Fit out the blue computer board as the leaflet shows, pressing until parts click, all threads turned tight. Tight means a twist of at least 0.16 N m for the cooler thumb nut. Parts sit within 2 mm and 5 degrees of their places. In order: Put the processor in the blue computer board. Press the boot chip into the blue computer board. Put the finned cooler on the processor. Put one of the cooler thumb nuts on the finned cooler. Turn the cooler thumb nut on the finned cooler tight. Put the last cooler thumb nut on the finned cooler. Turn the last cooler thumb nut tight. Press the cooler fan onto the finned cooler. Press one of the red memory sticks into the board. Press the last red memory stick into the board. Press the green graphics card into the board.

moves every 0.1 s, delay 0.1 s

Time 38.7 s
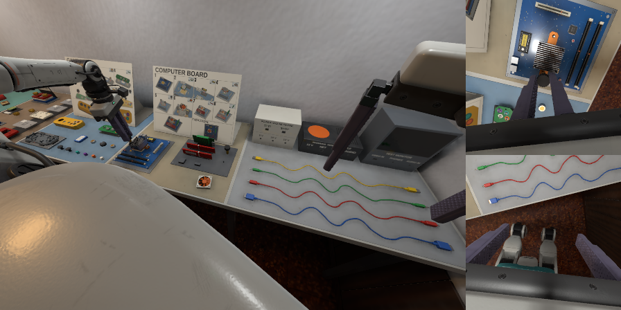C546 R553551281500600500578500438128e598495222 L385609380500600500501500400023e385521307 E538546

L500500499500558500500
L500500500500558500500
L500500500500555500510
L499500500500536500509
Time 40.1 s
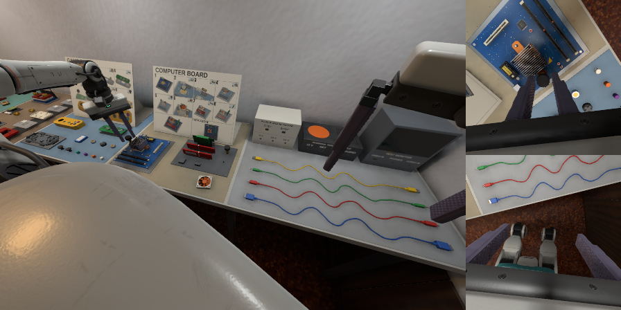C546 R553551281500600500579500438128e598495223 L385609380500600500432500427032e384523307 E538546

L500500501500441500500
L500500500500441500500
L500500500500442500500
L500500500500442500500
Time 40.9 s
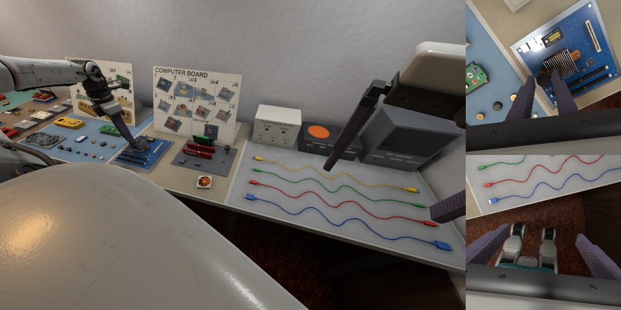C546 R553551281500600500578500438128e598495222 L384609380500600499584499446032e385520308 E538546

L500500500500442500500
L500499501500442500500
L500500500500442500500
L500500500500442501500
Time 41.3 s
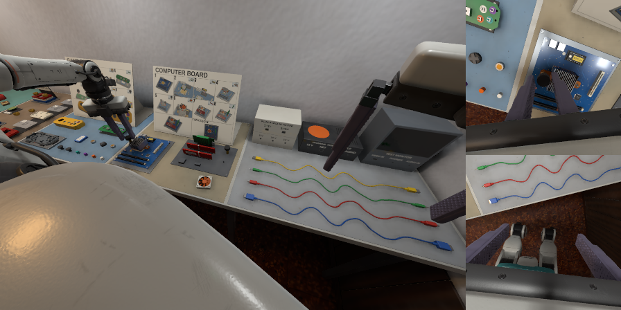C546 R553551281500600500578500438128e598495222 L385609380501600500595499530032e385519308 E538546

L500500500500442500500
L500500500500442500500
L500500500500442500500
L500500500500442500500e502497502
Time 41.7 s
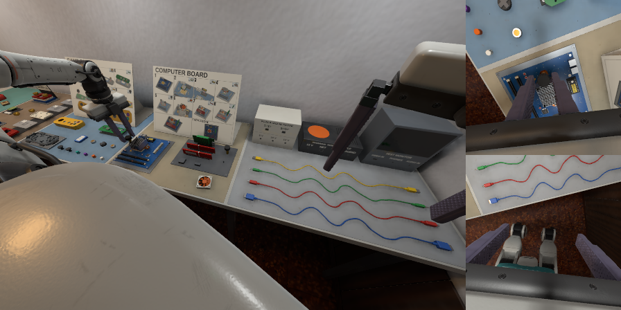C546 R553551281500600500578500438128e598495223 L384609380500600500538500593032e386517308 E538546

L500500500500442500500
L500500500500442500500
L500500500499442500500
L501500500500445499468
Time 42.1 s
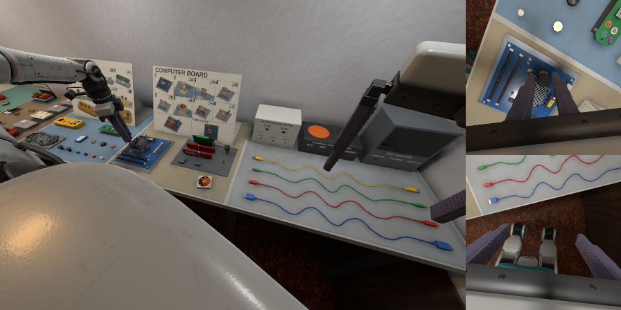C546 R553551281500600500578500438128e598495223 L384609380500600500453500588032e388515309 E538546

L500500500500464500500
L500500499500485500500
L500500500500496500500
hold
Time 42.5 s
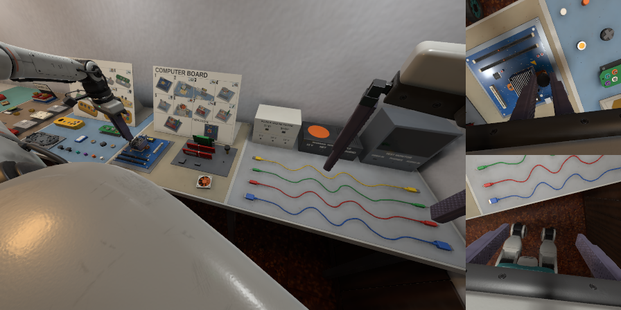C546 R553551281500600500578500438128e598495223 L384609380500600500414500551023e389513310 E538546

hold
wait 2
L500500500500524500500
L500500500500549500500
L500500500500558500500
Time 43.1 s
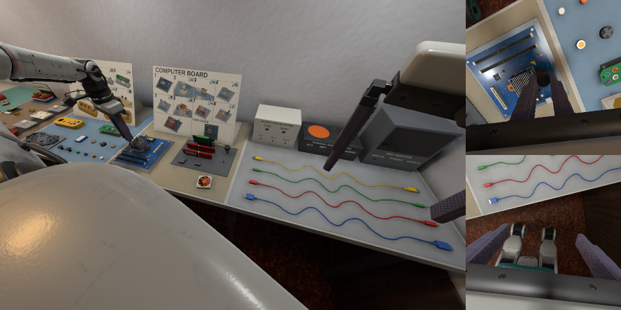C546 R553551281500600500578500438128e598495222 L384609380500600500421500562023e389513310 E538546

L500500500500558500500
L500500500500558500500
L500500500500558500500
L500500500500558500500
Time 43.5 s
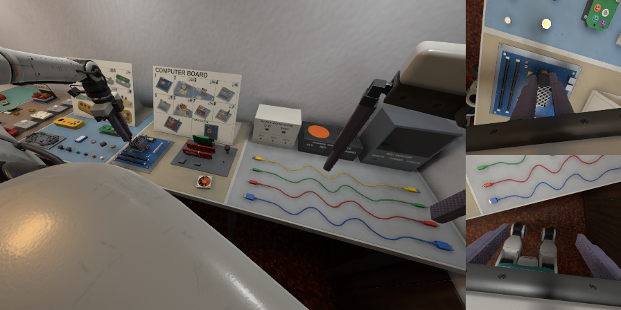C546 R553551281500600500578500438128e598495222 L384609380500600500497500600023e387516309 E538546

L500500500500558500500
L500500500500558500500
L500500500500558500500
L500500500500558500500
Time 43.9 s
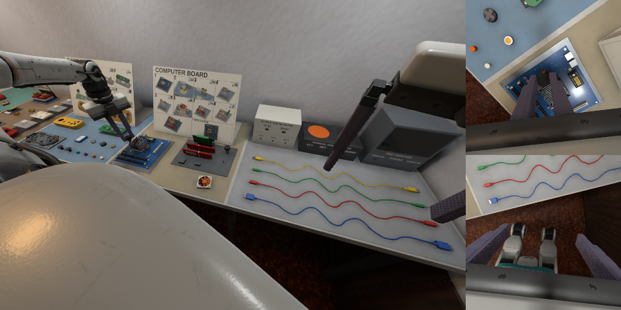C546 R553551281500600500578500438128e598495222 L384609380500600500575500567023e386518308 E538546

L500500500500558500500e497506497
L500500500500558500500
L500500500500559500500
L500500500500559500500
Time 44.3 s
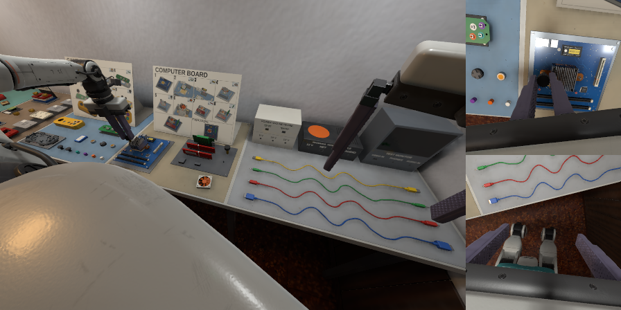C546 R553551281500600500578500438128e598495222 L385609380500600500599500485023e385520308 E538546

L500500500500558500500
L500500500500558500500
L500500500500558500500
L500500500500558499500
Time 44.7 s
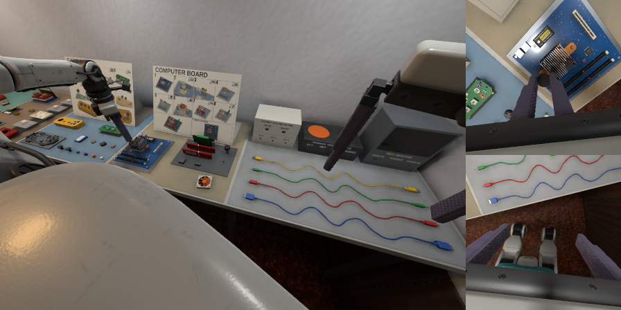C546 R553551281500600500578500438128e598495222 L384609380500600500552500414023e385521307 E538546

L500500500500558499500
L500500500500558500500
L500500500500558500500
L500500500500558500500
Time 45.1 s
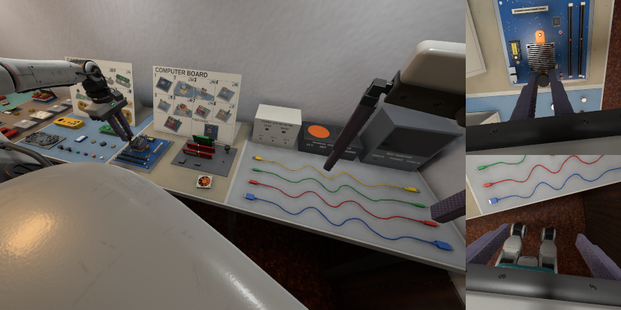C546 R553551281500600500578500438128e598495222 L384609380500600500467500405023e384522307 E538546

L500500500500555500510
L500499500500536500509
L500499500500516500500
hold
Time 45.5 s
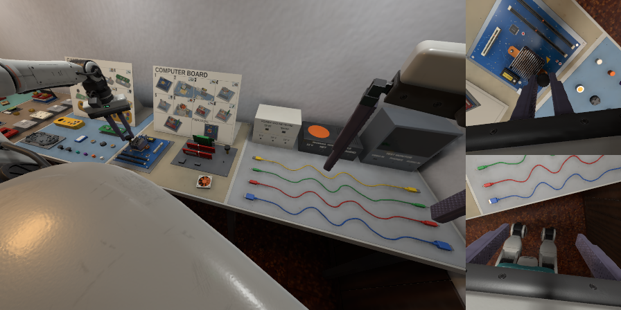C546 R553551281500600500578500438128e598495222 L385609380500600500412500452023e384523307 E538546

hold
L500500500
hold
hold
hold
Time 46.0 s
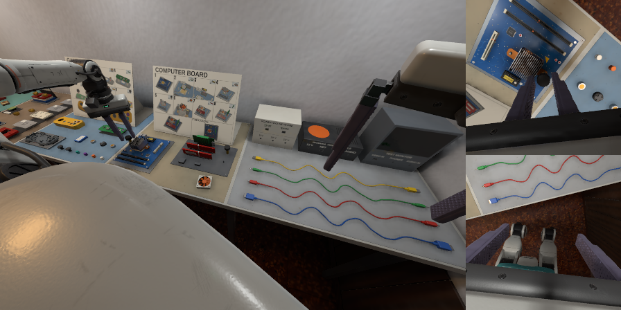C546 R553551281500600500578500438128e598495222 L385608380500600500410500456032e384523307 E538546

L500500500500476500500
L500500500500451500500
L500500500500442500500
L500500500500442500500e499501498
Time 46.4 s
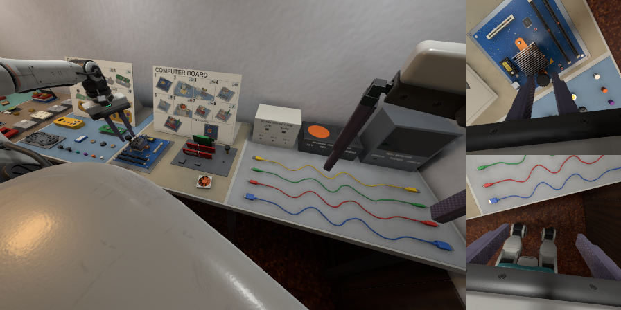C546 R553551281500600500578500438128e598495222 L384609380500600500440500420032e384522307 E538546

L500500499500442500500
L501500500500442500500
L500500500500442500500
L500500500500442500500
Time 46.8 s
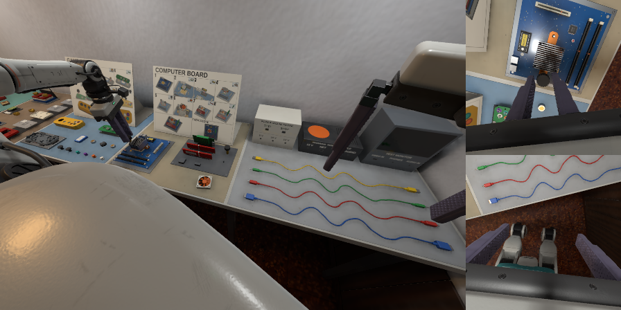C546 R553551281500600500578500438128e598495223 L385609380500600500523500403032e384522307 E538546

L500500500500442500500
L500500500500442500500
L500500500500442500500
L500500501500442500500
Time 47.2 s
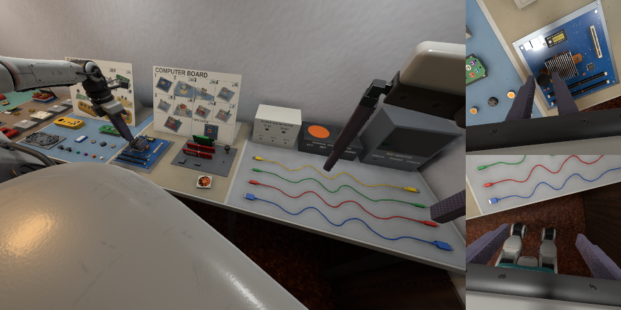C546 R553551281500600500578500438128e598495222 L384609379500600500590500455032e385521307 E538546

L500500500500442500500
L500500500500442500500
L500499500500442500500
L500500500500442500500
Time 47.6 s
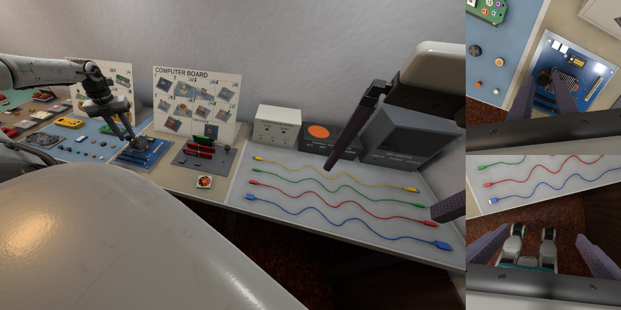C546 R553551281500600500578500438128e598495223 L385609380500600500592500540032e385519308 E538546

L500500500500442500500
L500500500500442500500e501498501
L500500500500441500500
L500500500499442500500
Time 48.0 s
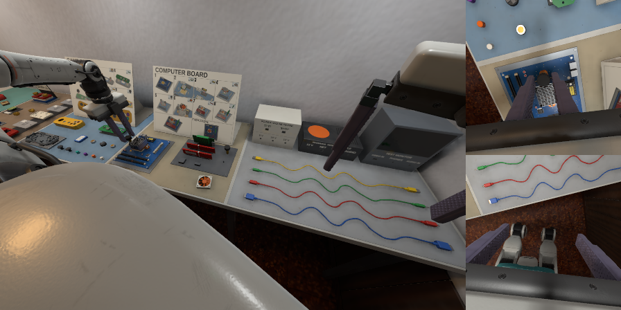C546 R553551281500600500578500438128e598495222 L385609380500600500528500596032e386517308 E538546

L500500500499442500500
L500500500500442500500
L500500500500442500500
L500500500500445500468
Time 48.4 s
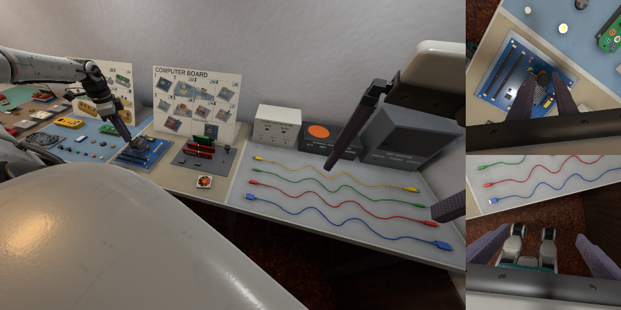C546 R553551281500600500578500438128e598495222 L384609380500600500444500583032e388515309 E538546

L500500500500464500500
L500500500500485500500
L500500500500496500500
hold
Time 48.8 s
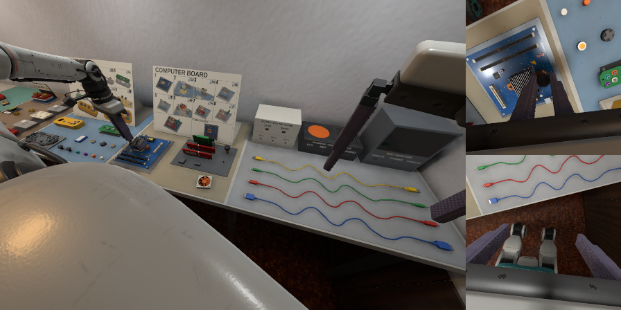C546 R553551281500600500578500438128e598495223 L384609380500600500413500550023e389513310 E538546

hold
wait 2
L500500500500524500500
L500500500500549500500
L500500500500558500500
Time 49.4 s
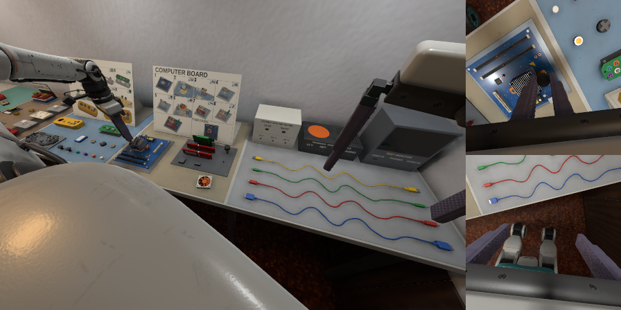C546 R553551281500600500578500438128e598495222 L384609380500600500428500570023e389513310 E538546

L500500500500558500500
L500500500500558500500
L500500500500558500500
L500500500500558500500
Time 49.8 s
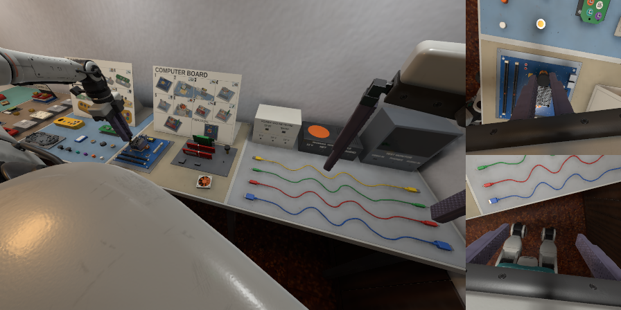C546 R553551281500600500578500438128e598495222 L384609380500600500508500600023e387516309 E538546

L500500500500558500500
L500500499500558500500
L500499499500558500500
L500499499500558500500
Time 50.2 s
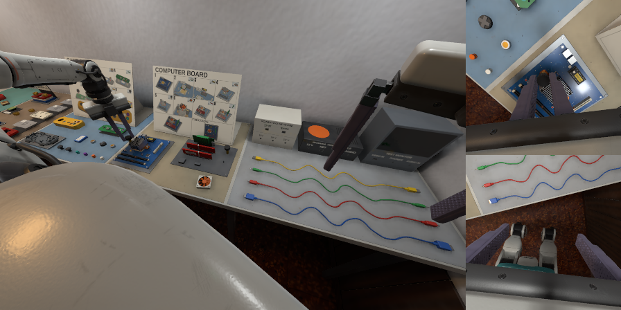C546 R553551281500600500578500438128e598495222 L384609380500600500581500558023e386518308 E538546

L500499499500558500500
L500499499500558500500
L500499499500558500500
L500499499500558500500
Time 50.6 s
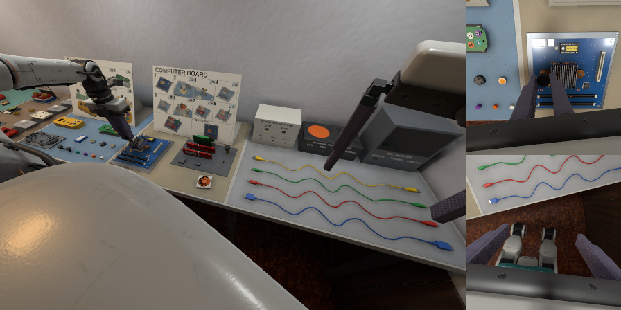C546 R553551281500600500578500438128e598495222 L384609380500600500597500475023e385519308 E538546

L500499499500559500500
L500499499500559499500
L500499499500558499500
L500499499500558500500
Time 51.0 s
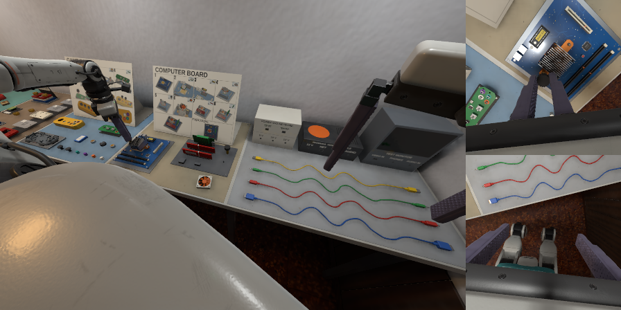C546 R553551281500600500578500438128e598495222 L385609380500600500542500409023e385520307 E538546

L500499499500558500500
L500499500500558500500e498505498
L500499500500558500500
L500499500500558500500
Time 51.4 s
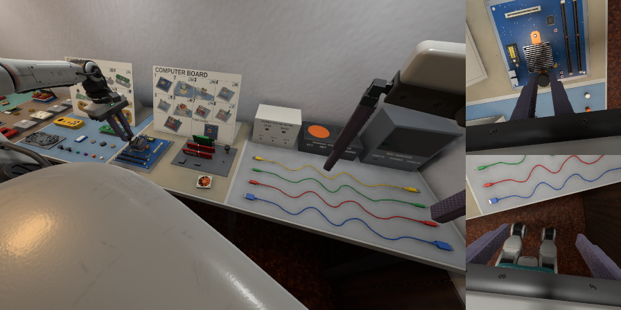C546 R553551281500600500578500438128e598495222 L385609380500600500457500410023e384522307 E538546

L500499500500555500510
L500499500500536500509
L500499500500515500500
L500499500500504500500
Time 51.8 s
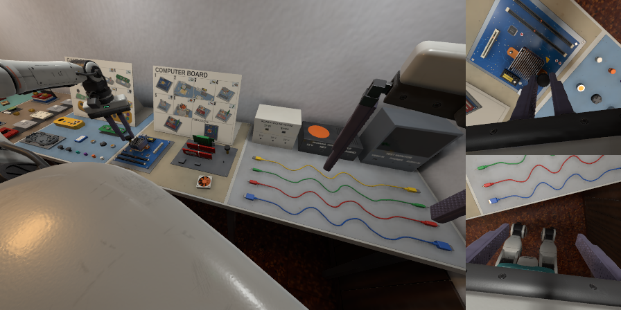C546 R553551281500600500578500438128e598495222 L385609380500600500411500454025e384523307 E538546

hold
hold
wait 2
L500500500500478500500
L500500500500455500500
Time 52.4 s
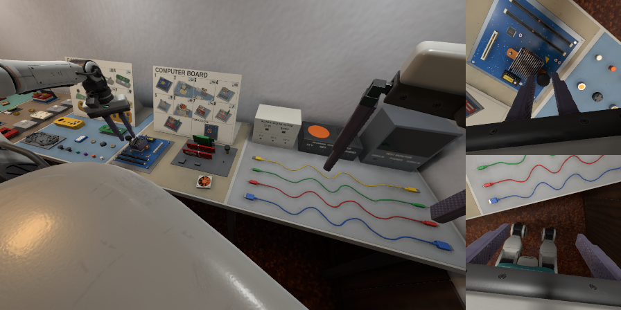C546 R553551281500600500578500438128e598495222 L385609380500600500412500452032e384523307 E538546

L500500500500447500500
L500500500500447500500
L500500500500447500500
L500500500500447500500
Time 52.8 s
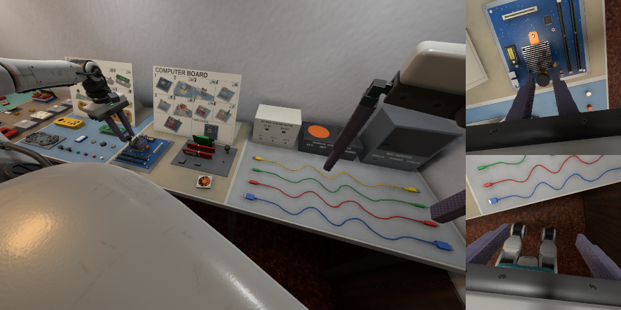C546 R553551281500600500578500438128e598495222 L384609380500600500473500404032e384522307 E538546

L500500499500447500500
L500500500500446500500e499501498
L500500500500446500500
L500501500500447500500
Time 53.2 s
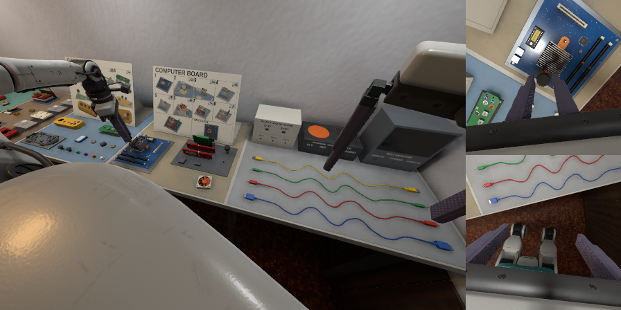C546 R553551281500600500578500438128e598495223 L384609380500600500551500414032e384521307 E538546

L500500500500447500500
L500499500500447500500
L500500500500447500500
L500500501500446500500
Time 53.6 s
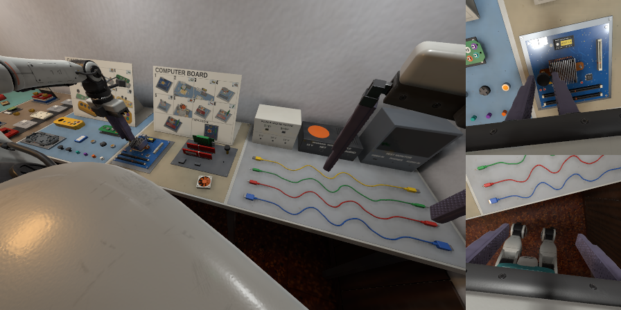C546 R553551281500600500578500438128e598495223 L384609379500600500597500476032e385521307 E538546

L500500500500446500500
L500500500500447500500
L500500500500447500500
L500500500500450500468
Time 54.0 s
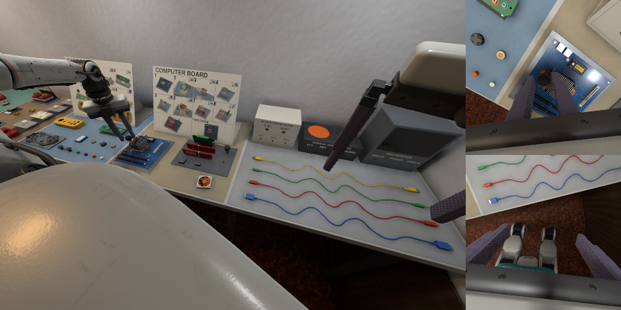C546 R553551281500600500578500438128e598495223 L384609380500600500584500554032e385519308 E538546

L500500500500467500500
L500500500500486500500
L500500500500496500500
hold
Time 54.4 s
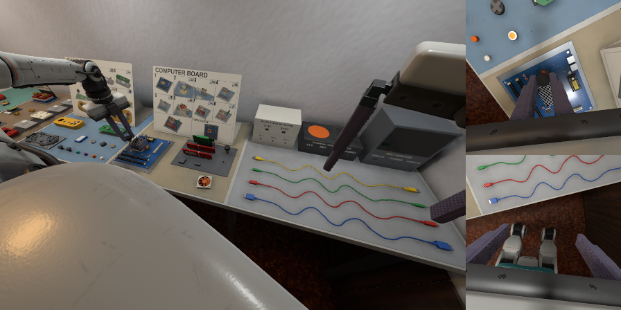C546 R553551281500600500578500438128e598495222 L384609380501600500556500583023e386518308 E538546

hold
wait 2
L500500500500524500500
L500500500500547500500
L500500500500556500500
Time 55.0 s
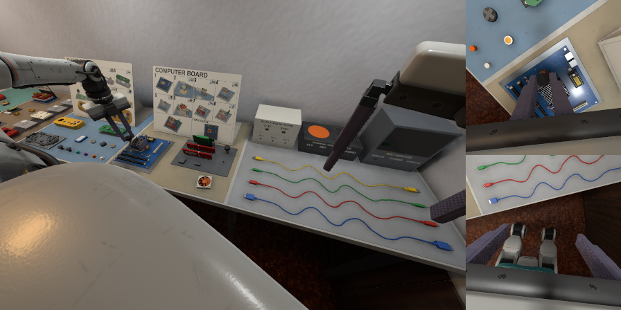C546 R553551281500600500578500438128e598495222 L385609380501600500574500567023e386518308 E538546

L500500500500557500500
L500500500500557500500
L500500500501556500500
L500500500501556500500
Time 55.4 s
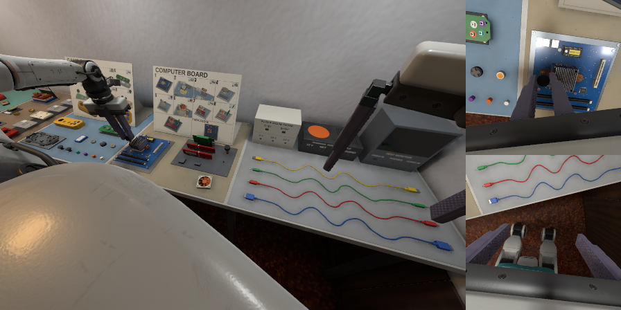C546 R553551281500600500578500438128e598495222 L384609380500600500599500489023e385520308 E538546

L500500500500557500500
L500500500500557500500
L500500500500557500500
L500500500500556500500
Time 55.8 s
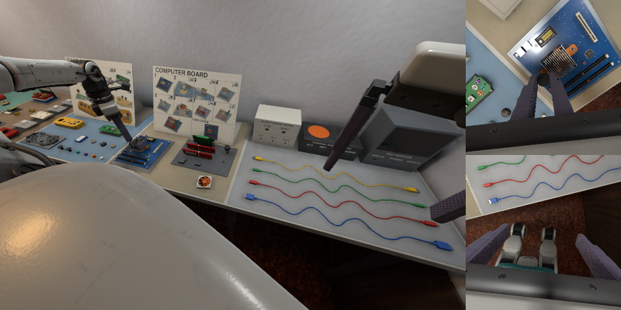C546 R553551281500600500578500438128e598495222 L384609380500600500557500418023e385521307 E538546

L500500500501556500500
L500499500501557500500
L500499500500557500500
L500499500501557500500
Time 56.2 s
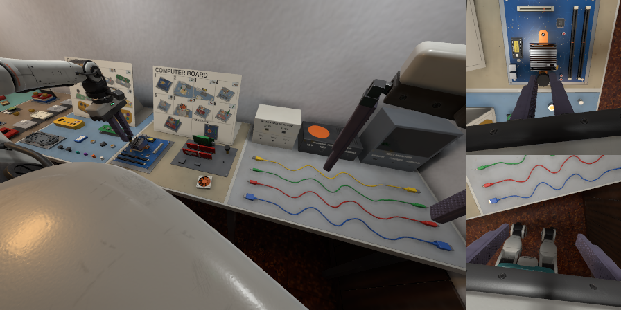C546 R553551281500600500578500438128e598495222 L384609380500600500476500403023e384522307 E538546

L500499499501553500500
L500499499500534500500
hold
hold
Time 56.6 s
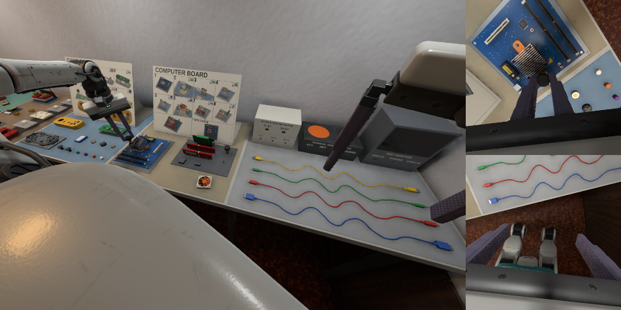C546 R553551281500600500578500438128e598495222 L384609380500600500425500434023e384522307 E538546

hold
L500500500500512500500
L500500500500522500500
L500500500500517500500
